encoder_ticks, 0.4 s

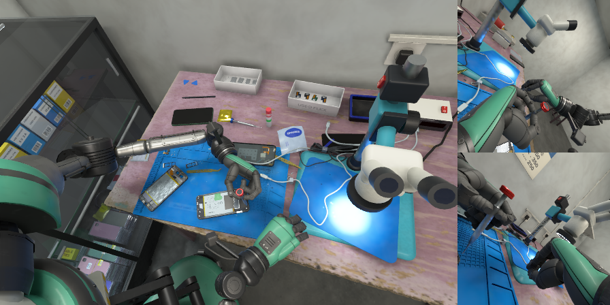R joints 24 21 -62 106 -42 -53 67, 495 46 50, 61 10 -79, 76 24 61, 0, tips 13 40 123, 21 48 125, 4 50 125, -12 51 122, -28 53 109. L joints 22 44 -29 80 133 -74 -15, 412 144 94, -58 -80 -13, -81 58 2, 0, tips 17 -38 106, 19 -54 107, 7 -45 63, -10 -43 56, -22 -41 51. Torso joints 246. Camera 362 -77 694, 13 52 -84, 88 -45 -15
2322,2284,1347,3251,1573,1441,2812,0,13,40,123,21,48,125,4,50,125,-12,51,122,-28,53,109,2300,2546,1720,2954,3563,1201,1879,0,17,-38,106,19,-54,107,7,-45,63,-10,-43,56,-22,-41,51,246

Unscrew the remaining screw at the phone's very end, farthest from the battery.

2322,2284,1347,3251,1573,1441,2813,0,15,42,123,21,51,125,4,50,125,-12,51,122,-28,53,109,2454,2468,1641,2788,3511,995,1855,0,20,-53,97,23,-40,96,7,-45,63,-11,-43,56,-21,-41,52,246
